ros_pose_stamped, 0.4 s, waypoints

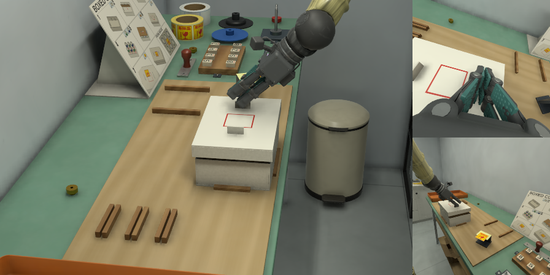R 631 35 953, 68 19 -71, 27 -96 0, 2. Base. Camera 75 1362 1614, 39 -79 -47, -91 -42 -3
pose: {position: {x: 0.6308, y: 0.0345, z: 0.9525}, orientation: {x: -0.915, y: -0.125, z: -0.379, w: 0.054}}
gripper: {position: 0.0021}
base: {forward: 0.0000, left: 0.0000, turn_left: 0.000}

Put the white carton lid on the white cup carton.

pose: {position: {x: 0.6332, y: 0.0246, z: 0.9505}, orientation: {x: -0.915, y: -0.124, z: -0.380, w: 0.051}}
gripper: {position: 0.0000}
base: {forward: -0.0002, left: 0.0000, turn_left: 0.000}
